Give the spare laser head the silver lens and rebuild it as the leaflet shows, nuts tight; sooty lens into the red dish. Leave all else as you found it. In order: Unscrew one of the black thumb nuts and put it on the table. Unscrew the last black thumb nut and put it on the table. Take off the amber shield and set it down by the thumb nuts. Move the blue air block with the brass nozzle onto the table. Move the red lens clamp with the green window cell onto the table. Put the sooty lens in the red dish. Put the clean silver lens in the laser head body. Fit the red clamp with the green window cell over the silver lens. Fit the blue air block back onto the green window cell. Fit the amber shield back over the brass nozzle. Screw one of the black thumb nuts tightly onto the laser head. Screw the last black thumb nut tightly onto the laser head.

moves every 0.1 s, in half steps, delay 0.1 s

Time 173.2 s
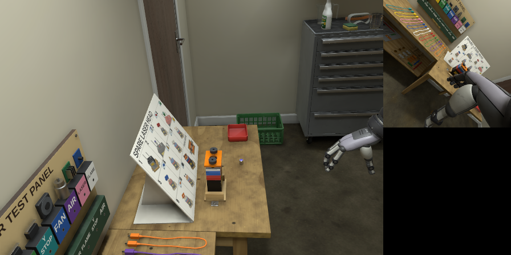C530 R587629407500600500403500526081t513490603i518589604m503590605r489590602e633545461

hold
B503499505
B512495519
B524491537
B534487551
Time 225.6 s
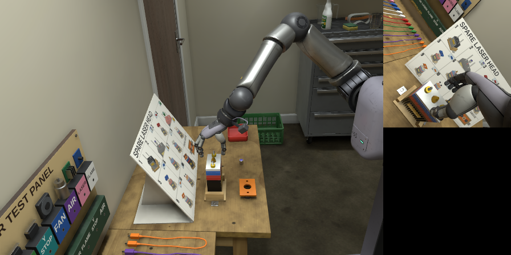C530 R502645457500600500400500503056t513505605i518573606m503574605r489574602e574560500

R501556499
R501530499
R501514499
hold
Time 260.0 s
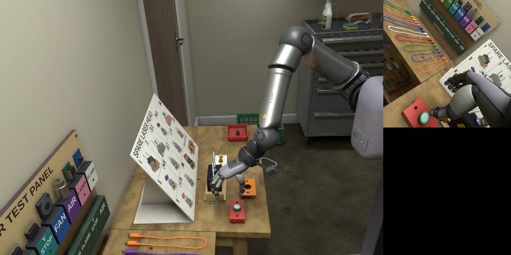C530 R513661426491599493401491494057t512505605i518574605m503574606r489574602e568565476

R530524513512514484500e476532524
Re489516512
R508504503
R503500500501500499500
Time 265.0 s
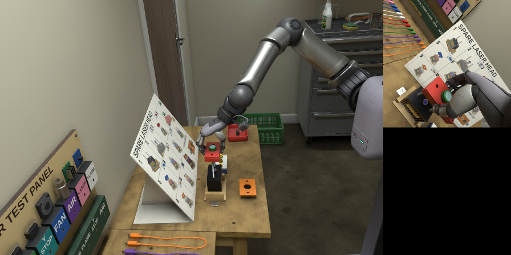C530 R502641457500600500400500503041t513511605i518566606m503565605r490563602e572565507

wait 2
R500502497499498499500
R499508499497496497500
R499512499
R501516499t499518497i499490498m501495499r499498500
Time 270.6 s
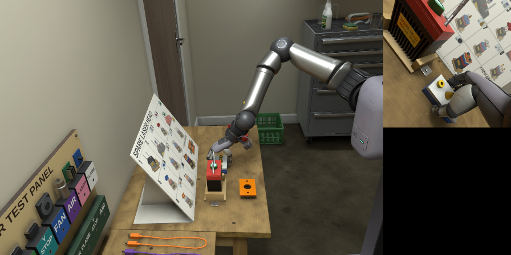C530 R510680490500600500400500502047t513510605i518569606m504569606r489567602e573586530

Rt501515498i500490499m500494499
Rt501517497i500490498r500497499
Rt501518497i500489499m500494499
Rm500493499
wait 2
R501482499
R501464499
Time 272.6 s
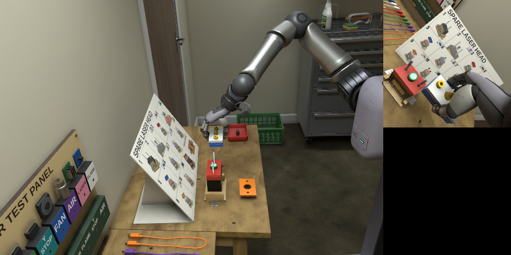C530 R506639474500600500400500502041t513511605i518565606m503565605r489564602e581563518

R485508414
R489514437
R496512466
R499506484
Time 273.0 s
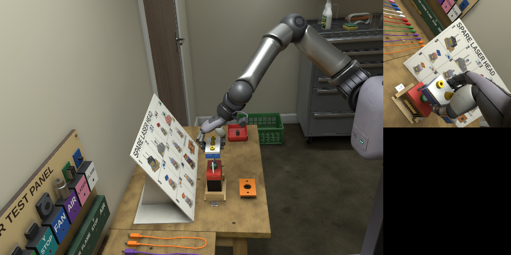C530 R502640459502600500400502502041t512511605i518565606m503565605r489564602e574562506

hold
hold
hold
R501502499499502501500
R500508497
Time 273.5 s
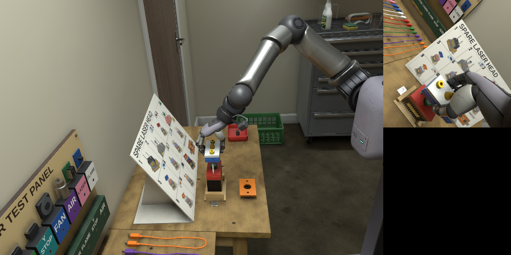C530 R502641457501600500400501502041t512511605i518565606m503565605r489564602e573563504

R501512499499502501500e493510501
R501514499
R501516499
R501520499
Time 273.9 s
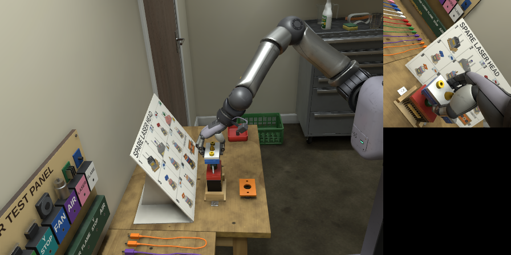C530 R502643457501600499400501503041t512511605i518565606m503565605r489564602e572564504

R501522499
R501524499
R501524499
R501524499
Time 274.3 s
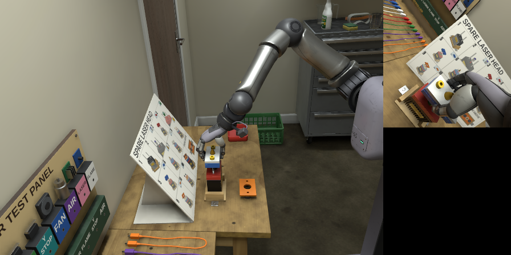C530 R502647457501600499400501503041t512511605i518565606m503565605r489564602e571565504

R501524499
R503522497
R501520499
R501518499
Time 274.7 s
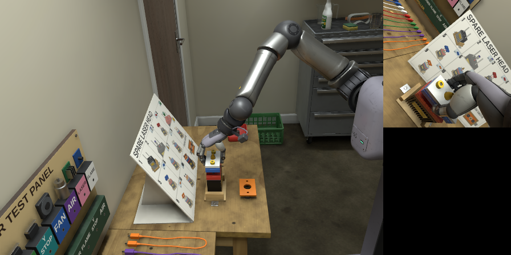C530 R502651457501600499400501503041t512511605i518565606m503565605r489564602e569566502

R501512499
hold
hold
hold
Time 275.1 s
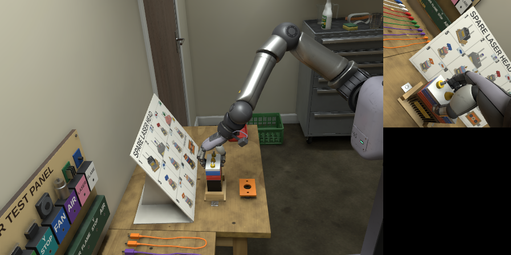C530 R502654457501600499400501503041t512511605i518565606m503565605r489564602e568567502

Rt500509499i500495499m500497499r500499500
Rt500499500i500499500m500499500r500499500
R501496499t500499500i500502500m500501500r500502500
R503494497t500498500i500503500m500503500r500503500
R503490497t500497500i500504500m500504500r500505500
R501484499t500494500i500507500m500508500r500508500
R501472499t500496500m500506500r500507500
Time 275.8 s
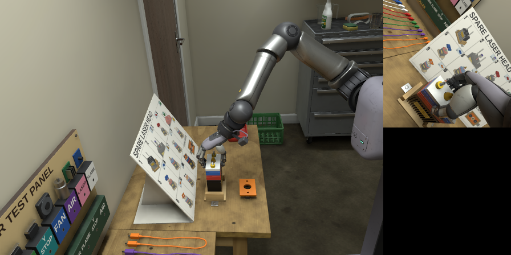C530 R502653457501600499400501503049t512507605i518569606m503568605r489568602e569567502

R507456499t500498500
R524440497i500501500e529474520
R546432494t500496500i500505500m500505500r500506500
R576446491t500495500i500506500m500507500r500507500
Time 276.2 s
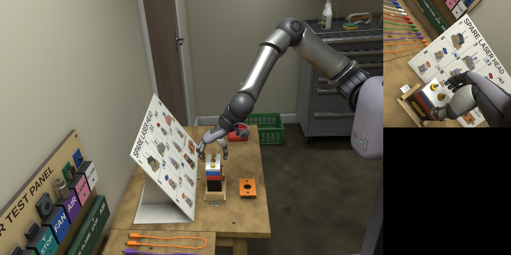C530 R504646457501600499400501503057t512504605i518574606m503573605r489574602e571564503

R597474488
R607516487e535470503
R601554487e510488493
R583586490503500500500e480510483
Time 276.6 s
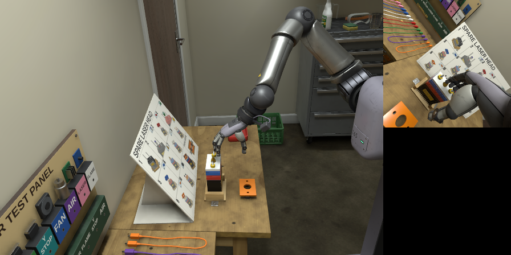C530 R519643455500600499400500503068t512499605i518580606m503580605r489580602e579557506

R560606492
R537618494
R519616494
R507598496
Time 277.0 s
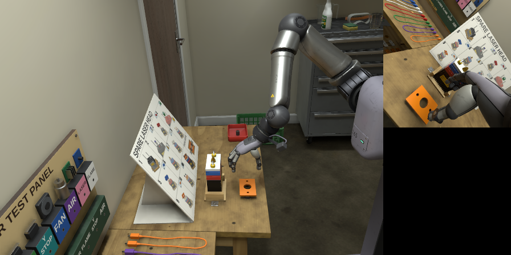C530 R529661454500600501400500503068t512499605i518580606m503580605r489580602e574561502

R503574497
R501544499
hold
hold
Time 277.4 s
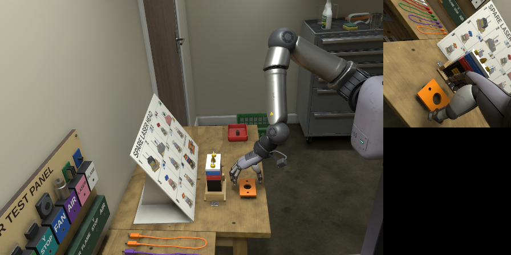C530 R529673454500600500400500503068t512499605i518580606m503580605r489580602e565571500

hold
hold
R501510499
R501520499500498500500
R501528499
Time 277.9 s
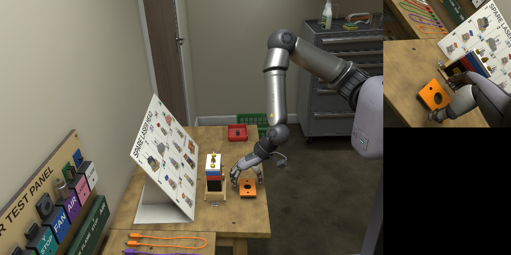C530 R529674454500600500400500503068t512499605i518580606m503580605r489580602e565572500

R501526499
hold
R501508499
hold
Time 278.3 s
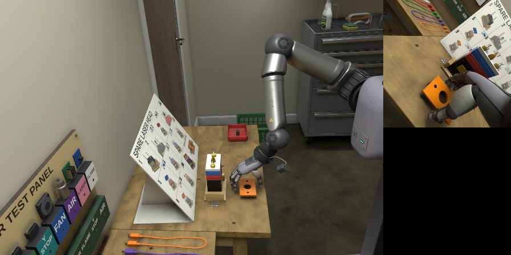C530 R529678454500600500400500502068t512499605i518580606m503580605r489580602e563575499

Rt500503500i500497500m500496500r500495500
Rt500511500i500489500m500488500r500488500
Rt500511500
Rt500501500i500501500m501500500r500496500
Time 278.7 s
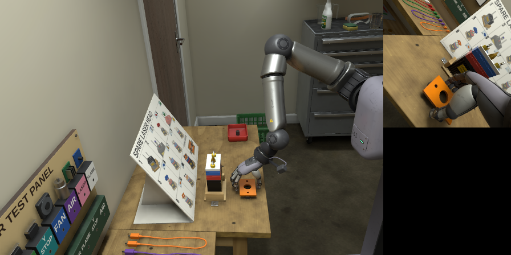C530 R529678454500600500400500502055t512505605i518573606m503573605r489572602e562575499

Rt500504500i500499500m500501500r500498500
Rt501510500i500496500m500499500
Rt501513499i499493499m500496499
Rr501498500
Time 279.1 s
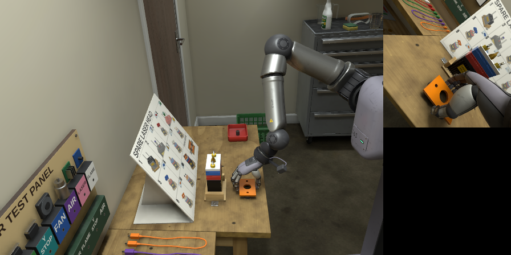C530 R529678454500600500400500502051t513509605i518572606m503572605r489570602e562575499

Rt500512498i500492499m500495499
Rt500512499
Ri500492500
Rt500513499r500498500
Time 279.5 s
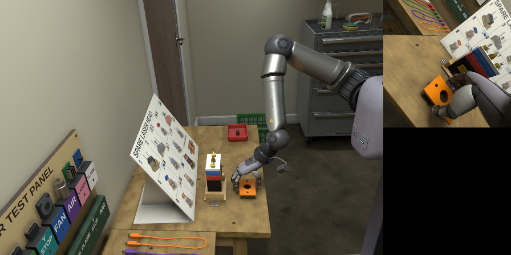C530 R529678454500600500400500502050t513509605i518571605m503571605r490570602e562575499

hold
hold
R501482499
R501462499
R501434499
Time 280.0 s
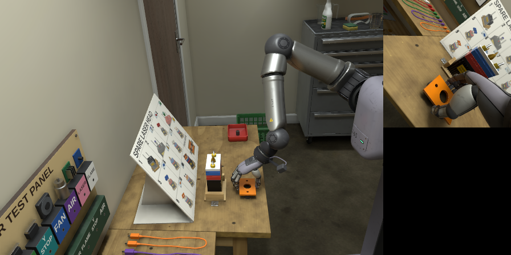C530 R529677454500600500400500502050t513509605i518571605m503571605r490569602e563575499

R499412499
R492394500
R482384500
R464384502
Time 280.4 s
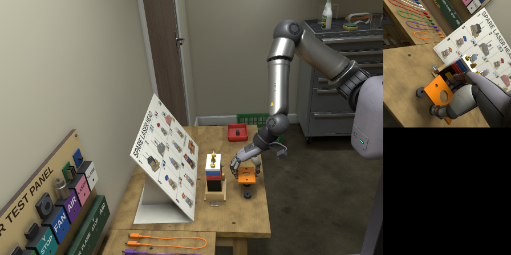C530 R529662454500600500400500502050t513509605i518571605m503570605r490569602e570565501

R447390504
R426404507
R412422509500502500500
R405448510e486516505
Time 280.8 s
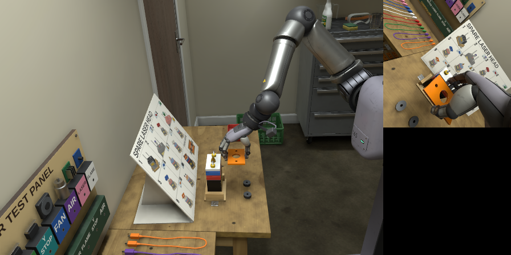C530 R519645455500600500400500502050t513509605i518571605m503570605r490569602e579557503

R409474509e469530501
R429502507e466532495
R453518504
R477518502
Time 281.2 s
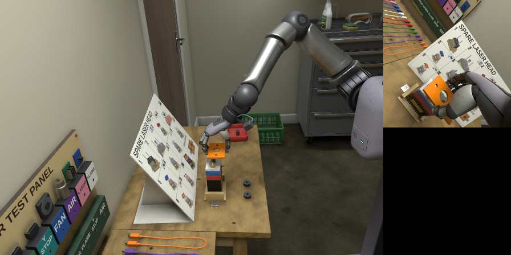C530 R505641457501600500400501503050t513509605i518571605m503570605r490569602e575560504

R492510500
hold
Rt499513499i500493500
hold
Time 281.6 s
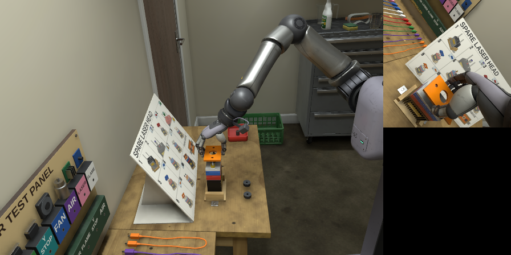C530 R503643457500600500400500503050t513509605i518571605m503570605r490569602e573562503

hold
R502504496501498501500
R500510497504498502500
R500516497
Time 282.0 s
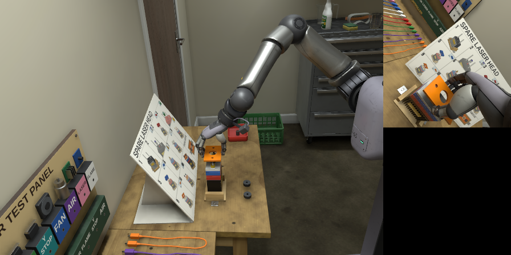C530 R503643457500600501400500503050t512509605i518571605m503571605r490570602e573562502

R500518497
R501520499
R501520499
R501514499
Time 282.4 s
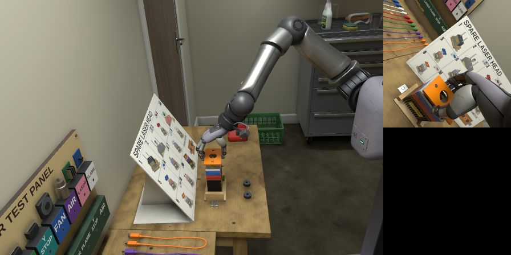C530 R502647457500600502400500502050t512509605i518571605m503570605r490570602e572563501

hold
hold
R501500499
hold
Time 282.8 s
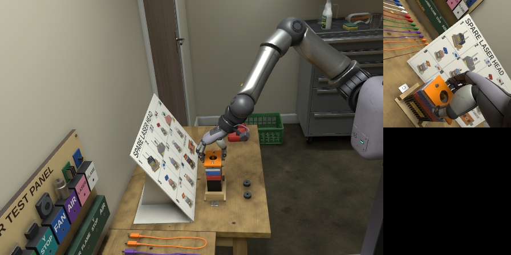C530 R502648457500600502400500502050t512509605i518571605m503570605r490570602e571563500

hold
Rt500507500i500496500m500498500r500499500
R501498499t501500500i500499500m500499500r500499500
R501496499t500499500i500502500m500502500r500502500
R501494499t500498500i500503500m500503500r500503500
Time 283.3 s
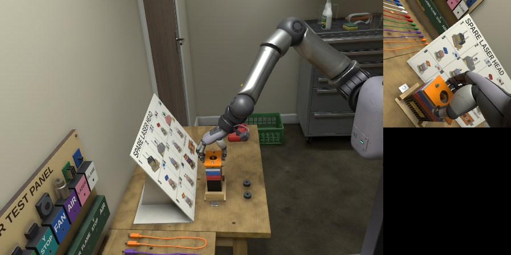C530 R502648457500600502400500502051t512508605i518571605m503571605r490570602e571563500

R501490499t500497500i500504500m500505500r500505500
R501486499t500493500i500506500m500506500r500508500
R501482499t500494500i500504500m500505500
R501478499
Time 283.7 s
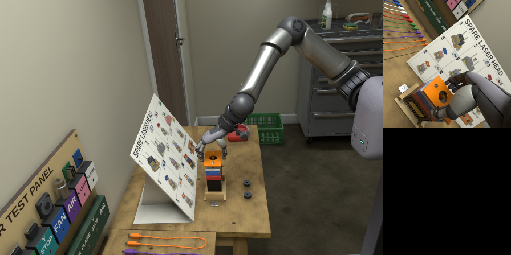C530 R502647457500600502400500502060t512504605i518576606m503576605r490575602e572563500

R500476497
R500476497
R501482499
hold
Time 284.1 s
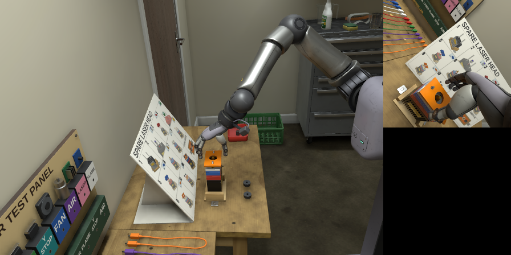C530 R502644457499600502400499502066t512500605i518578606m503578605r490579602e573562501

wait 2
Ri500501500
Rt500499500i499502500m500495500r500499500
Rt500496500i497506500m500478493r500486498
Rt500492499i496508499m501466478r501463483
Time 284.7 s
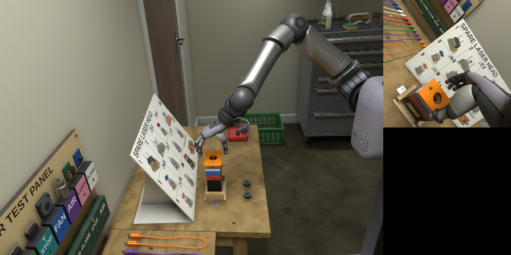C530 R502642457500600502400500502066t512499605i518579606m503577605r490579602e574561501

Rt501492498i496508498m502466466r502458463
Rt501494499m502480466r502472459
Rr501490474
hold
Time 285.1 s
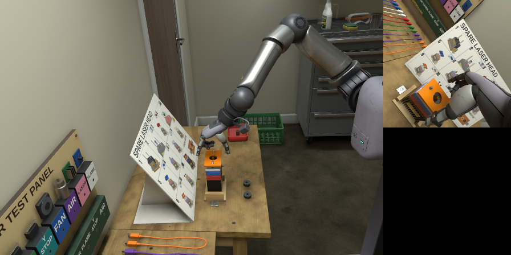C530 R502642457500600502400499502060t513491603i513588604m505538572r491535569e574561501

Rm500500497r500500495
hold
R504498499t500504501i500492502
R517492501t500511501i500483501
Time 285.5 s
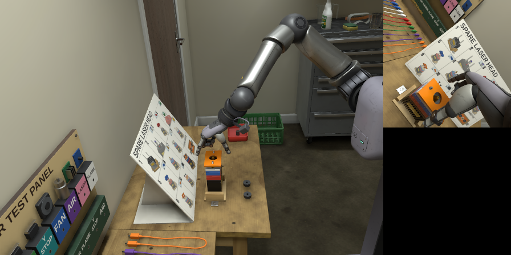C530 R502642457500600502400500502061t513490603i513589604m505537563r491533557e574561501

R535484503500502500500t500512501i500484501
R565476509499504499500t500513500i500488500e540472526
R590476513499506499500t500511500i500490500e552466534
R607490517499508499500t500512500i500495500e558466534
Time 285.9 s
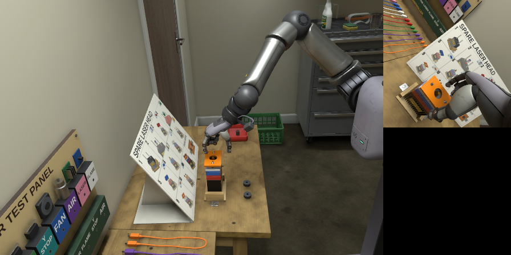C530 R507641458500600502400500503039t513502605i513572605m505537562r491534556e577559503

R610512517500508500500t500505500i500495500e551472524
R594546515499508499500t500503500e523486511
R572576511499508499500t500502500e490506498
R546602507499506499500t500503500e454528488
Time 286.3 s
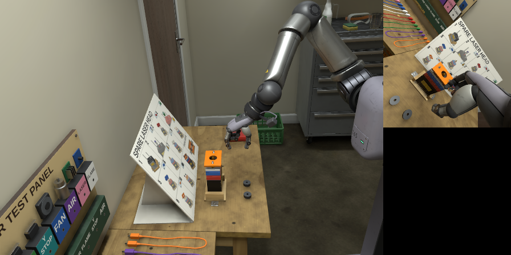C530 R525642461500600501400500507027t513512605i513565605m505537562r491534556e585554508

R524618503499504499500i500496500r500500499e430552482
R510622499i499500500
R504616499500502500500
R503596497
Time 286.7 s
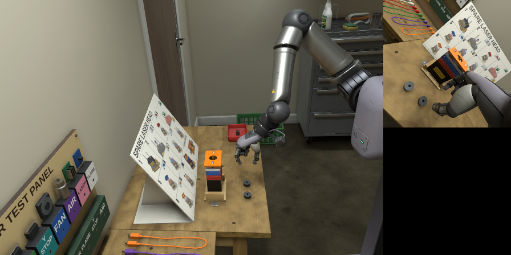C530 R530660462501600500401501510023t513514605i513562605m505537562r491534555e576561505

R503570497r500500501
R503542497
hold
hold
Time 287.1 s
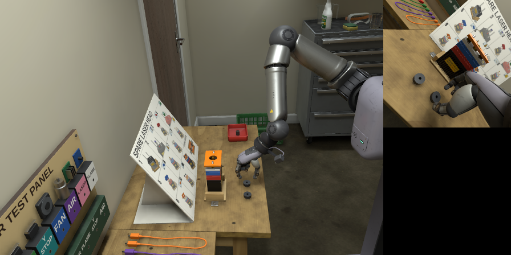C530 R531674462501600500401500511023t513514605i512564605m505537562r491533556e567570503

hold
hold
R499510499
R499520499499500501500
R499528499
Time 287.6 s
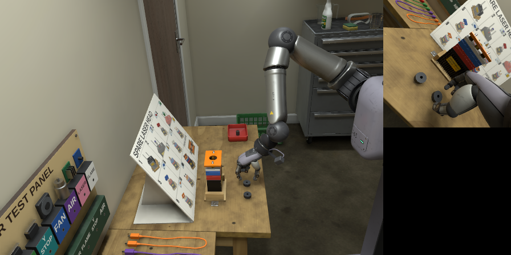C530 R531675462500600500401500511023t513514605i512564605m505537562r491534556e566571503

R500528500
R500518500
hold
R501502499
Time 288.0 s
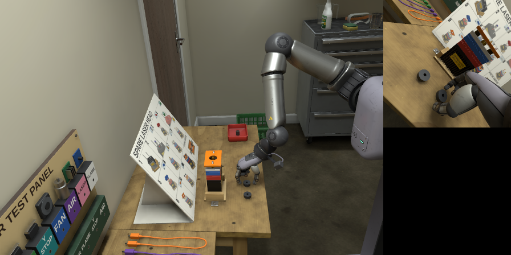C530 R530680462500600500401500511023t513514605i512564605m505537562r491534556e564575503

Rt499504500i500495500
Rt499505500
Rt500505500i501494500
Rt500505500i500494500
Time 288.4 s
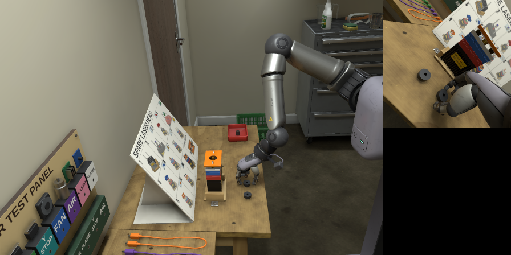C530 R530680462500600500401500511019t513517605i512561605m505537562r491534556e563576503

Rt500505500i500495500
Rt500505500i500495500
Rt500501500i500498500
Rt500504499i501494499r500500499
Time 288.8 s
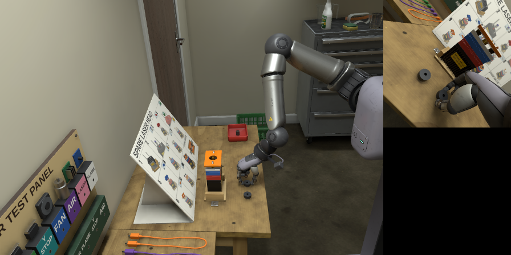C530 R530680462500600500401500511012t513522605i512556606m505537562r491534556e563576503

Rt501509497i502490497m500500497r500500498
Rt501512496i502488496r500500497
hold
Rt501513497i501489497m500500497r500500498
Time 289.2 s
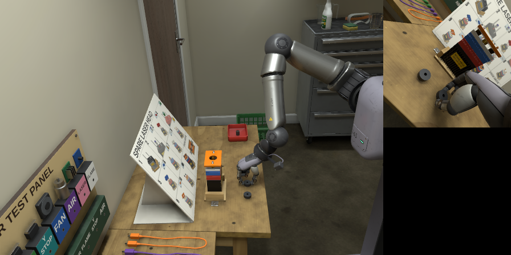C530 R530680462500600500401500511011t513522604i513554605m505537560r491534554e563576503

Rr500500498
Rt501512497m500500497r500500498
hold
Ri502487496m500500497r500500498
hold
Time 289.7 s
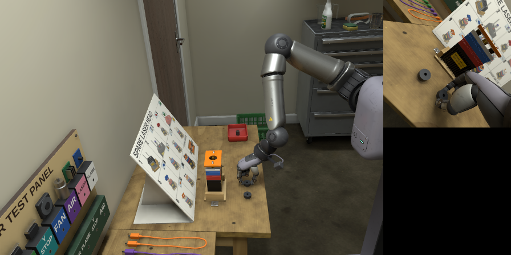C530 R530680462500600500401500511010t513523604i513555606m505537556r491534551e563576503

R501488499
R501470499m500501498r500501498
R499444499500494500500
R496420498500482500500
